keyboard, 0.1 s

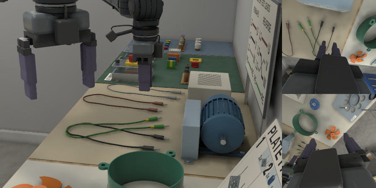R -133 211 608, 0 100 0, -81 0 -58, 94. L 17 329 959, 2 100 0, -19 1 -98, 23. Base. Camera 513, 0 35 94, 100 -1 0

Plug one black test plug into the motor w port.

L> f6 s1 e1
